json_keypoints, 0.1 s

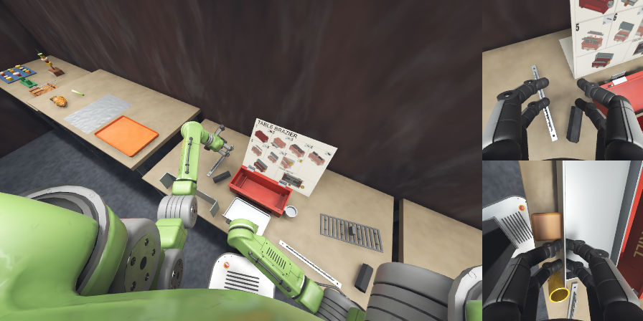R 265 6 37, 23 -11 -97, 91 -34 25, 0, tips 18 -6 145, 18 6 147, -18 6 146, -18 -6 145. L 633 193 160, 44 -38 -82, -65 -76 1, 43, tips 19 30 146, 18 -29 147, -18 -29 147, -18 29 147. Base. Camera 104 14 817, 57 11 -81, 18 -98 0
{"right": {"points": [237.1, 18.8, 153.1, 255.7, 9.1, 34.5, 273.9, 2.4, 39.6], "thumb": [18.5, -5.5, 145.4], "index": [18.4, 6.3, 146.5], "middle": [-18.4, 6.3, 145.9], "ring": [-18.4, -5.8, 144.9]}, "left": {"points": [580.5, 238.6, 258.2, 612.4, 169.5, 160.3, 653.1, 217.4, 159.9], "thumb": [18.8, 29.6, 146.2], "index": [18.4, -29.3, 146.8], "middle": [-18.4, -29.3, 147.0], "ring": [-18.4, 29.4, 146.8]}, "base": [0.0, 0.0, 0.000]}

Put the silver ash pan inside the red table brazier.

{"right": {"points": [239.0, 22.4, 139.3, 260.1, 14.3, 21.0, 278.3, 7.8, 26.4], "thumb": [18.5, 27.4, 121.4], "index": [18.4, -41.7, 101.6], "middle": [-18.4, -38.8, 106.7], "ring": [-18.4, 34.3, 113.9]}, "left": {"points": [580.5, 238.7, 258.2, 612.5, 169.7, 160.3, 653.0, 217.4, 159.9], "thumb": [18.8, 29.7, 146.2], "index": [18.4, -29.2, 146.9], "middle": [-18.4, -29.2, 147.0], "ring": [-18.4, 29.3, 146.9]}, "base": [0.1, 0.1, 0.000]}
